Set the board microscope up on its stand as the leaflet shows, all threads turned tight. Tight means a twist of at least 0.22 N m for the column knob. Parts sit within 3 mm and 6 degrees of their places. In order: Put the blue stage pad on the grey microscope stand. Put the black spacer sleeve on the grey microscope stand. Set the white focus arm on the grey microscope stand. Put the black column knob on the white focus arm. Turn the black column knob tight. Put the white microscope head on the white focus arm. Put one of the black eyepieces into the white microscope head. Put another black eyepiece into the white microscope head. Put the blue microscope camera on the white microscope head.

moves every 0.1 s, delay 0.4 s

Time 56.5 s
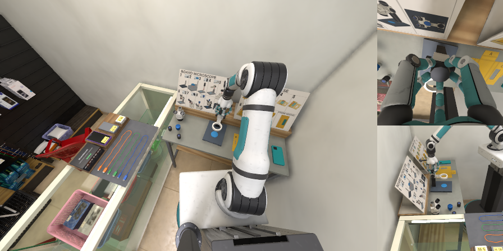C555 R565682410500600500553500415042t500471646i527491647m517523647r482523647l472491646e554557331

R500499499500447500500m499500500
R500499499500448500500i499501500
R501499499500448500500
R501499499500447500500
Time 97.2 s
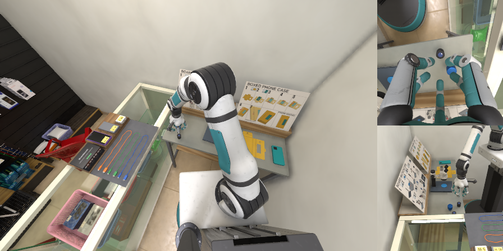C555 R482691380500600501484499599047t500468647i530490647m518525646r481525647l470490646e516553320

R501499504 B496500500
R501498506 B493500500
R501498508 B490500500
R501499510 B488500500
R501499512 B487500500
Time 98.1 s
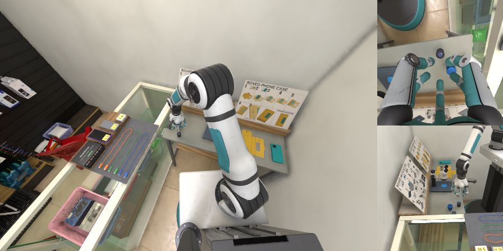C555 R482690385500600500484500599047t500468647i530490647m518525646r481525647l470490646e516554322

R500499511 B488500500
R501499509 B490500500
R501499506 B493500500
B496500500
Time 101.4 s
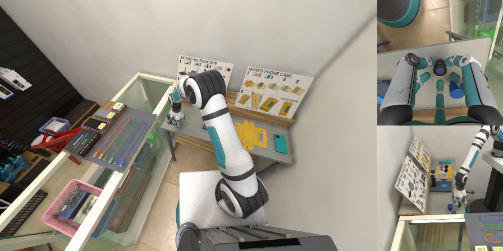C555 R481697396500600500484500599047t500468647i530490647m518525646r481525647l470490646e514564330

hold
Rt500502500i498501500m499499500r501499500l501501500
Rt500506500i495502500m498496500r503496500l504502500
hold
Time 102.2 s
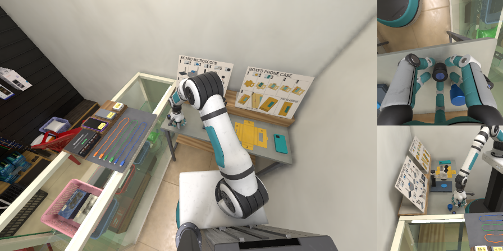C555 R481701396500600500484500599044t500470647i528491647m518524646r482525647l471491647e514565331

Rt500506500i495502500m497496500r503496500l505502500
Rt500500499i497501500m499500500r501499500l505502500
Rt500508495i489504494m493491494r507490494l510503494
R501498500t500516490i479507486m487482487r514481486l521507487
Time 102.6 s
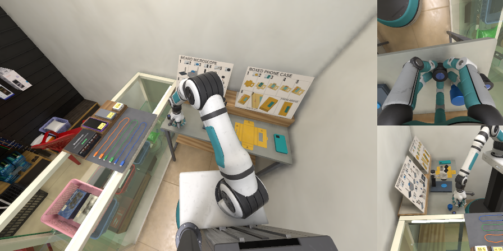C555 R481701396500600500484500599031t500478647i522493647m514520647r485520647l477492647e514565331

R502493499t500522487i471509479m482475480r518475479l528509480
R504486498500498500500i472509481r518476481
R512481496502493499500m484477482
R520478495504487498500
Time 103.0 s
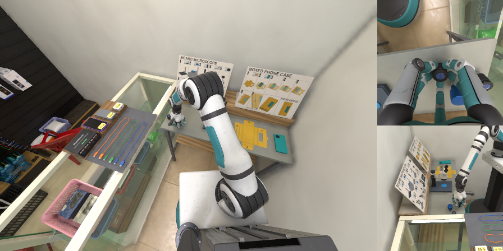C555 R481701396500600500484500599028t500479647i520493647m513519647r486519647l480493647e514565331

R529474492506482496500
R535469491507478495500
R538466490507476494500
R538466490507476493500
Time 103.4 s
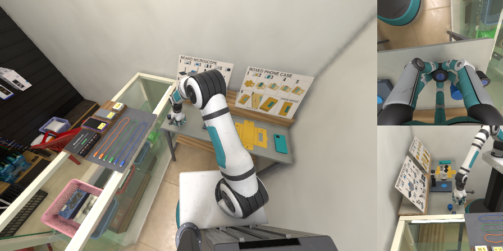C555 R483696395501600502480499598025t500481646i519494646m512517646r487517646l481493646e516562328

R537466490507476492500
R538466491506476491500
R538466491505476490500
R538467490505477490500
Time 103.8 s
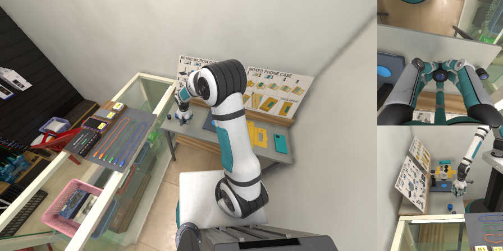C555 R497684392505599513450492586025t500481646i519494646m512517646r487517646l481493646e523549318

R538467490506477489500
R538466490505477488500
R538466491505478487500
R538466491504478487500
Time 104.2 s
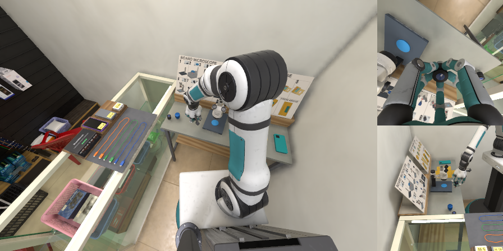C555 R513669389510596525422493562025t500481646i519494646m512517646r487517646l481493646e532538304

R538466490504478486500
R538467490504479485500
R536471492503481486500
R532477495503484487500
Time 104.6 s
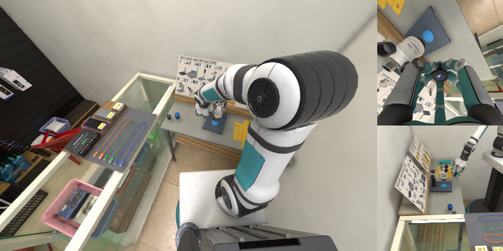C555 R530655385516592537405504531025t500481646i519494646m512517646r487517646l481493646e540531287

R526490501502488490500
R521503507501492493500
R514511510500496496500
R507511509
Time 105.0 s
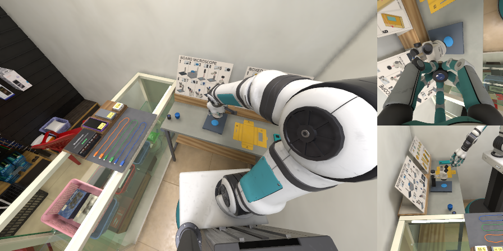C555 R545641382520586548403523500025t500481646i519494646m512517646r487517646l481493646e545528270

R503506504501500500500
R502501500
hold
hold
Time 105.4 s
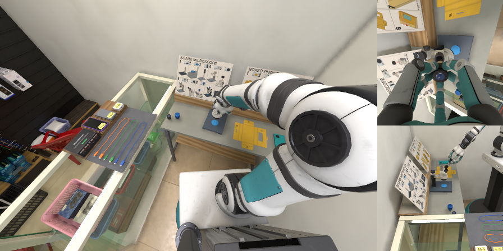C555 R554641384523582552407534487025t500481646i519494646m512517646r487517646l481493646e546528270

R502502501
R504505503
R505506504501500501500
R504505503
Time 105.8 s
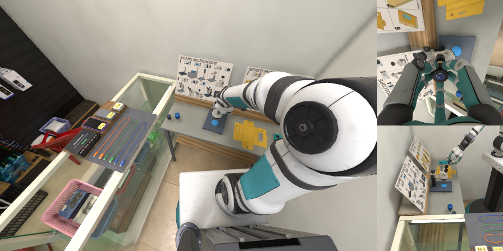C555 R555642386523582553407534487025t500481646i519494646m512517646r487517646l481493646e545528272

R503505503
R502506503
R502506503
R503505503
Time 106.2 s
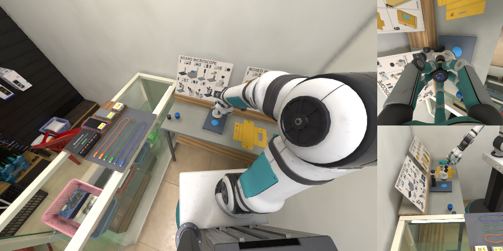C555 R556644387522582553407534488025t500481646i519494646m512517646r487517646l481493646e545529275

R503505503
R502505503
R502503502
hold
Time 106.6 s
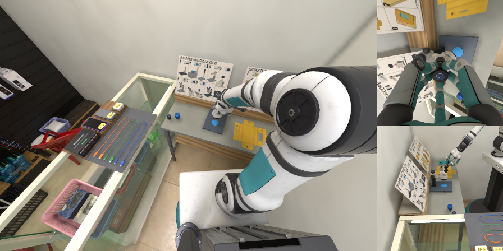C555 R557647389522582553406533488025t500481646i519494646m512517646r487517646l481493646e545529278

Rt500520489i472508481m485476483l526510482
hold
Rt500515492i478506487m488482488r514482487l521508487
Rt500505497i492502496m496493496r505493496l508503496
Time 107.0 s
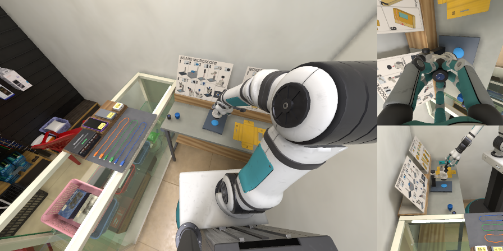C555 R557649390522582554406533488025t500481646i519494646m512517646r487517646l481493646e545529281

Rt500499500i500501500m500501500r499500500l500499500
Ri501500500
Rr500501500l499500500
Rt500499500i500500499m500500499r500500499
R501500499t500497499i502499499m501502499r499502499l498499499
R500495496t500492500i507498500m504506500r496505500l493498500
R498489493t500491500i510497500m506508501r495507500l491497500
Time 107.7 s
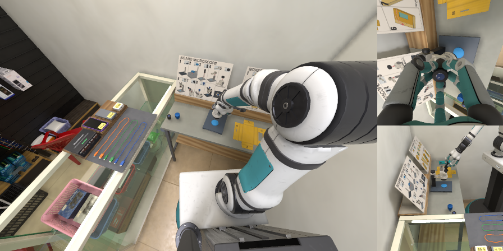C555 R557649390522582554406533488029t500479646i521493647m514519646r486519647l479493646e546529281

R497487491t500494501i507498501m504505501r497505501l494498501
R498489492500499500500i503499500m501501500r499502500
R500493495m500499500
hold
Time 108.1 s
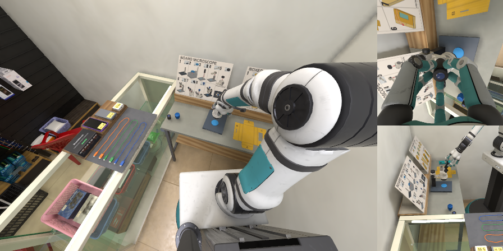C555 R557648389522582553406533488037t500474646i524492646m516522646r484522646l475492646e545529280

hold
hold
hold
hold
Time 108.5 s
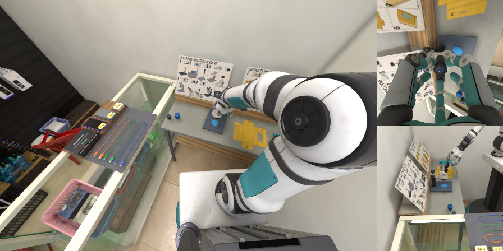C555 R556644387522582554407533487045t500470647i529491646m518525646r482525646l471490647e545529274

hold
R501499500
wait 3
R501491499t500502499r500499500l502501499
R501483499t500501500i499500501m499499501l501501500
R498479500500501501500
R492481502499502502500i499500500m499499500r501499500
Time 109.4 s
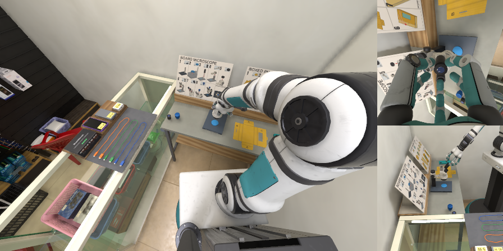C555 R556644387522582554407533487045t500470647i529491646m518525646r482525646l471490647e546529274

R481493506498503505500
R471507509497504508500
R463516512496506510500
R458520514495507511500
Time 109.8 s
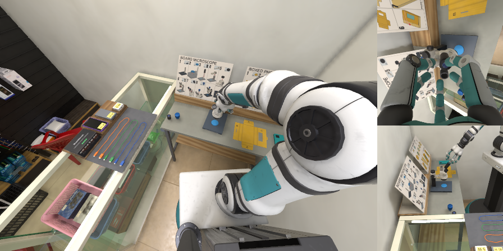C555 R555637387521582553406533488044t500471647i528491647m518524647r482524646l472491647e546528271

R455521514495507511500
R455521513495507512500
R455521513495507512500
R455521514495507512500
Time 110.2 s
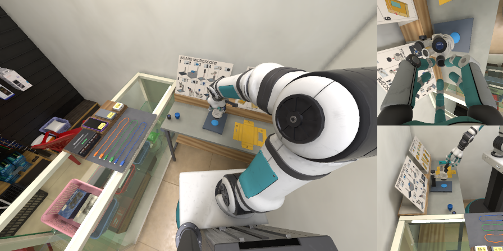C555 R541641391515587548402521494042t500471647i528491646m517523647r483524646l472491647e544529276

R455521514495507511500
R456521513494507511500
R456520513494508511500
R456520513494508511500
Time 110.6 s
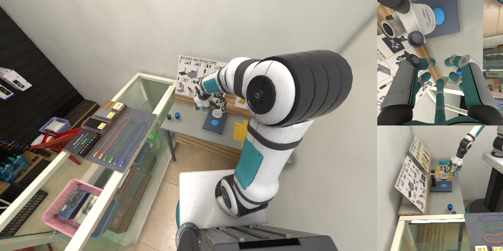C555 R521651397506592539400504504042t500471647i528491646m517524646r483524646l472491647e540532291

R456520513494508511500
R456521514493508511500
R456521514493507510500
R456520514493507510500
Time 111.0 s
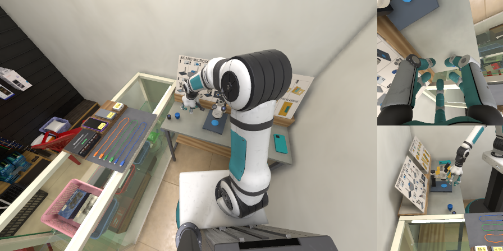C555 R501660403495595531402490516042t500471647i528491646m517524646r483524646l472491647e532538306

R456520513493508510500
R458522513493508509500
R467528510494506507500
R478532507496504505500
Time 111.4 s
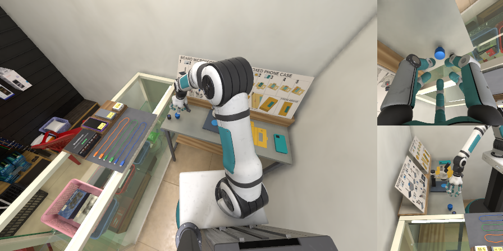C555 R481670409485596521407479529042t500471647i528491646m517524646r483524646l472491647e524548318

R490527504498502504500
R497518501500501502500
R501508500
hold
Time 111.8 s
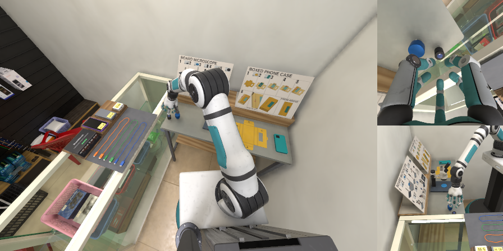C555 R464682414476596513413473542042t500471647i528491646m517524647r483524646l472491647e517561329

hold
hold
R501505499
R502512498
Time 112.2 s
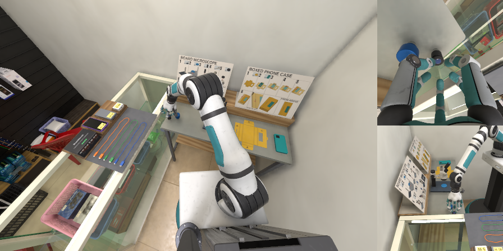C555 R462689415474596513415471543042t500471647i528491646m517524646r483524646l472491647e514568333

R502519498
R501522499
R501520499
R501514499
R501506499
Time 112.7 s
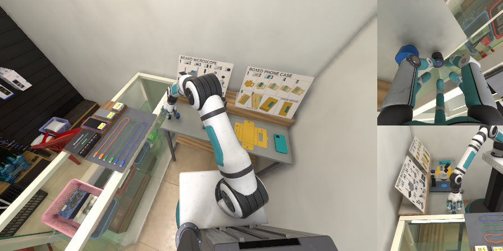C555 R462691415474596513415471543042t500471647i528491646m517524647r483524646l472491647e514569334

hold
hold
hold
hold
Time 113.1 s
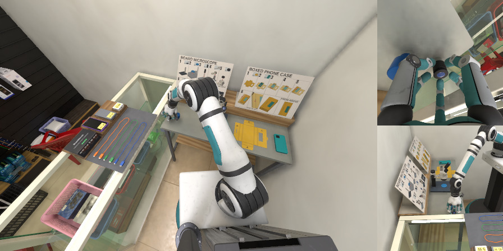C555 R462700415474596513415471543042t500471647i528491646m517524647r483524646l472491647e512574336

Rt500504500i497501500m498497500r502498500l504501500
Rt500506500i496502500m497496500r502497500l505501500
Rr502497500l505501500
Rt500506500i496502500m497496500r502496500l506502500
Rt500506500i496501500m497496500r502497500l505502500
Rt500506500i496501500m497496500r503497500l506502500
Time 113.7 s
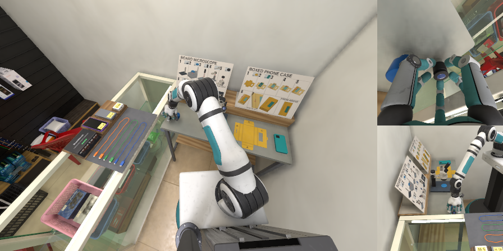C555 R462701415474596513415471543040t500472647i527491646m516523647r483523646l473492647e512574336

Rt500500499i495501500m500500499r501499500l506502499
Ri495501500r500500499l501500499
Rt500508497i494502497m494492496r504494497l508502496
R501498499t500516493i483505490m487483490r511485491l519506489
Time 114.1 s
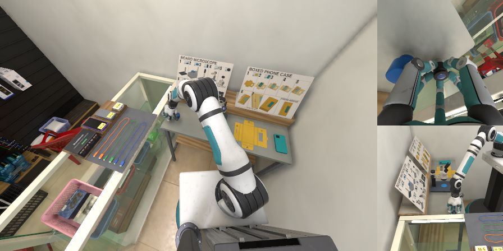C555 R462701415474596513415471543031t500478648i522493647m514519647r485520647l479493647e512574336

R501491499t500523488i474508482m482475482r517477483l529509481
R501482499t500523486i472509481m482474480r518476482l530510479
R502468499
R505458498501499500500l529509480
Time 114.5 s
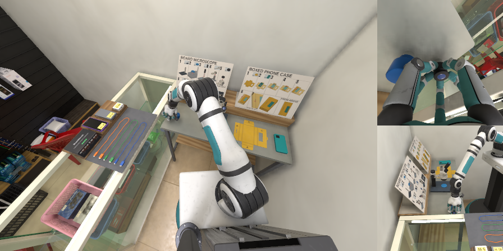C555 R462700415474596513415471543029t500480647i520494647m514519647r486519646l480494647e512574336

R514457495503497499500i473508482
R525462490505494497500
R536468487507491495500
R542472485508490494500
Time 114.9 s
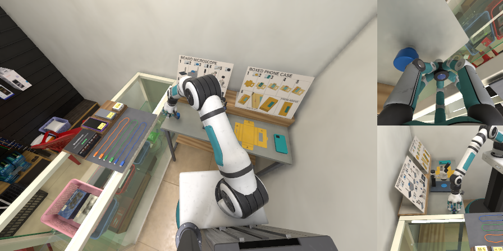C555 R462691415474596514415471543026t500481647i519494646m513518646r487518646l481494647e514570334

R544474484508489493500
R545475484508489493500
R545475484508489493500
R545475484508490492500
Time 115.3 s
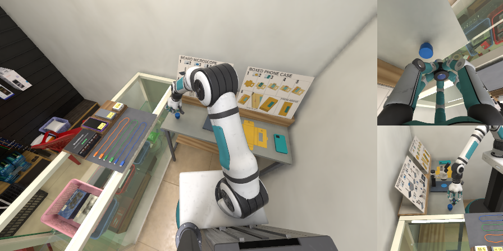C555 R476674410478595520408472529026t500481647i519494646m513518646r487518646l481494647e522552322

R544475484507490492500
R544475484507489492500
R545474485507489491500
R545474484507490491500
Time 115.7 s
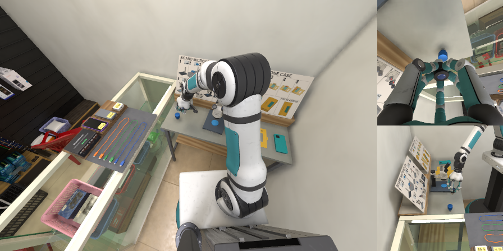C555 R493665404483594528403479513026t500481647i519494646m513518646r487518646l481494647e529543313

R545475484507490491500
R544475484507490491500
R543475485506490491500
R542477486506491491500
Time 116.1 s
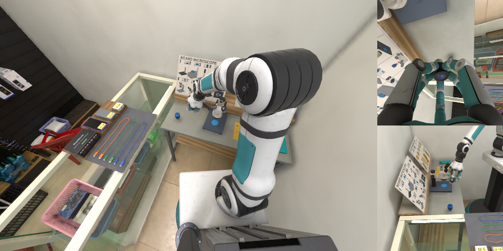C555 R512654398489593536401490495026t500481647i519494646m513518646r487518646l481494647e538535299

R536483489505493492500
R528490493503495494500t500523486i474508483r516477483l529508480
R518500501502497496500
R510507505
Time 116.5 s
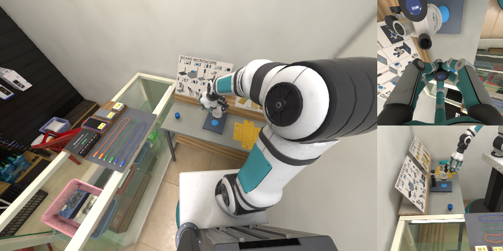C555 R531644392495590544402504480026t500481647i519494646m513518646r487518646l481494647e544530283

R505506504
hold
R501499499
hold
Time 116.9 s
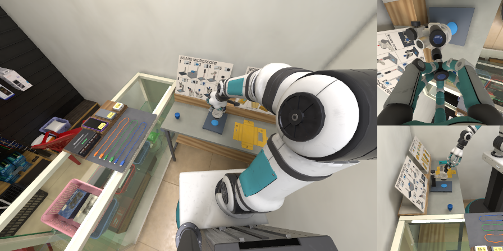C555 R541642391498588548404513473026t500481647i519494646m513518646r487518646l481494647e545529277

hold
hold
R502502501500500499500
R503504503
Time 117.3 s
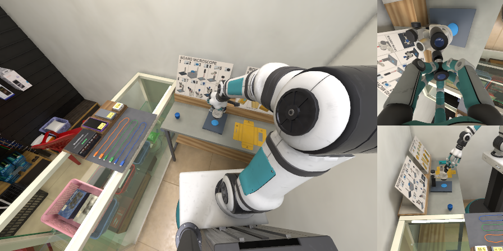C555 R542642391498588548404513473026t500481647i519494646m513518646r487518646l481494647e545529278

R503504504500501499500
R503504504
R502504503
R503505503
R503505503
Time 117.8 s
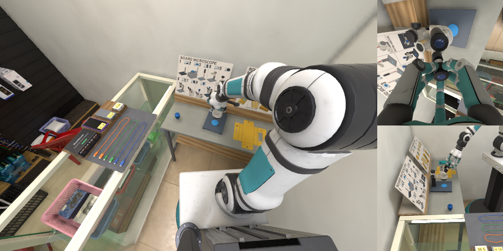C555 R542644392499588548405514473026t500481647i519494646m513518646r487518646l481494647e545529280

R503505503
R502505503
R502504502i475508483m482474479
R502502501
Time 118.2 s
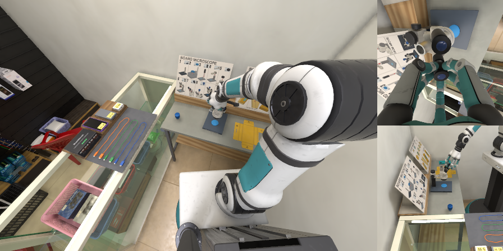C555 R543646394500588548404514474026t500481647i519494646m513518646r487518646l481494647e545530283

hold
hold
Rt500512494i487504493m490486492r509488493l516505492
Rt500501500i499500500m500499500r500499500l501500500
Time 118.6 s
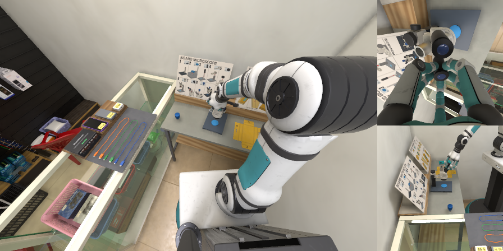C555 R543648396500588548404514474026t500481647i519494646m513518646r487518646l481494647e545530285

Rt500499500i501500500m500501500r500501500l499500500
hold
Rt500499499i500500499m500500499r500500499l500500499
R501500499i501499499r500500499l500499499
R499494495t500495500i504498500m503503500r497503500l496498500
R498486491t500489500i509496500m506507500r494507500l491496500
R498475490t500487500i511496501m508510500r492510501l488496500
R498468493t500489500i511496501m507509500r493510501l489496500
